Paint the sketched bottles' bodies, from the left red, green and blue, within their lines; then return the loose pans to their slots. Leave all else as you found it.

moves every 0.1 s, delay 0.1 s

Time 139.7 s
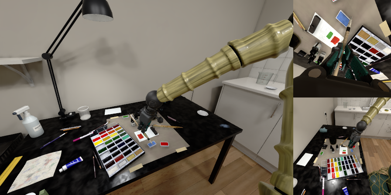C525 R493608375473594520441500419009e597485321

hold
hold
R501502506500502500500
R503506512500505500500
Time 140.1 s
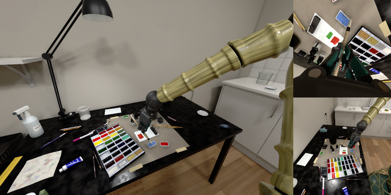C525 R493608375473594520441500419009e597485321

R506510519500508500500
R507512522500510500500
R506512520500509500500
R503512514501506500500e487499506
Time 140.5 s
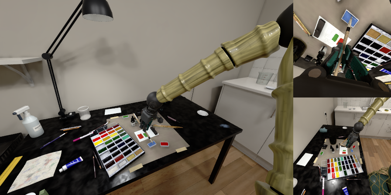C525 R495613383475594523432500427009e592484323

R494508503501503500500e484496504
R489504495
R497501498
R507500504
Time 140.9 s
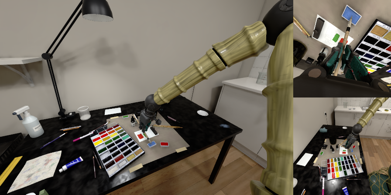C525 R493616384476594525429500430009e585483325

R502500500
R490500494
R495499497
R508499504
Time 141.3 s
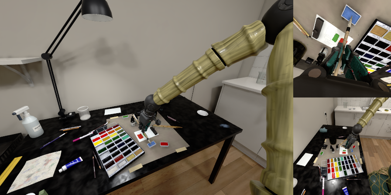C525 R492616384476594524429500430009e585483324

R505500502e507504501
R490500494e492498501
R485495492
R491490495
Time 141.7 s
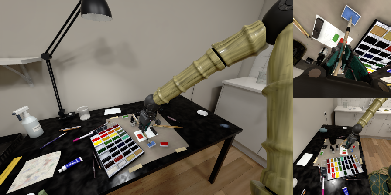C525 R492616383476594524429500430009e584483324

R495486498
R490485498500499501500
R474484494500496500500
R460485490500494500500e483499507
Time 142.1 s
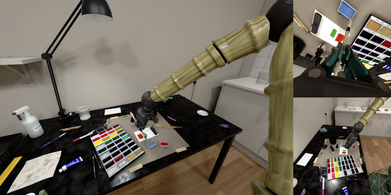C525 R489611382476594524429500430009e584481322

R452490489500494500500e473500510
R449495487500493500500e467501512
R446498486500492501500
R447500486500493501500
